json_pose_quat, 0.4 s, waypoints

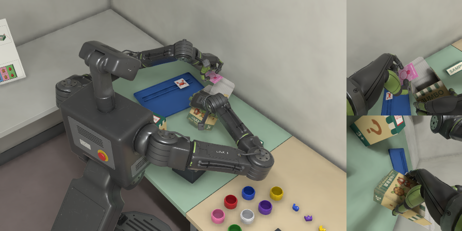R 456 -103 135, 55 5 -83, -2 100 5, 96, tips 16 -14 123, 21 105 124, 4 101 126, -13 100 122, -28 105 102. L 543 -82 245, 11 -12 -99, -97 20 -14, 20, tips 17 -22 107, 17 -71 107, 6 -45 64, -10 -41 58, -22 -41 52. Base. Camera -682 -845 1396, 57 45 -69, 61 -79 -2
{"right": {"position": [0.456, -0.103, 0.135], "rotation": [0.290, -0.004, 0.957, 0.027], "gripper": 0.096, "thumb": [0.016, -0.014, 0.123], "index": [0.021, 0.105, 0.124], "middle": [0.004, 0.101, 0.126], "ring": [-0.013, 0.100, 0.122], "little": [-0.028, 0.105, 0.102]}, "left": {"position": [0.543, -0.082, 0.245], "rotation": [0.006, -0.626, 0.775, -0.085], "gripper": 0.020, "thumb": [0.017, -0.022, 0.107], "index": [0.017, -0.071, 0.107], "middle": [0.006, -0.045, 0.064], "ring": [-0.010, -0.041, 0.058], "little": [-0.022, -0.041, 0.052]}, "base": [0.000, 0.000, 0.000]}

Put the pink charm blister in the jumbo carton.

{"right": {"position": [0.456, -0.103, 0.136], "gripper": 0.087, "thumb": [0.015, -0.001, 0.126], "index": [0.020, 0.097, 0.126], "middle": [0.004, 0.094, 0.126], "ring": [-0.012, 0.099, 0.122]}, "left": {"position": [0.547, -0.119, 0.209], "rotation": [0.007, -0.631, 0.769, -0.098], "gripper": 0.005, "thumb": [0.017, -0.026, 0.105], "index": [0.018, -0.067, 0.106], "middle": [0.006, -0.045, 0.065], "little": [-0.021, -0.041, 0.052]}}
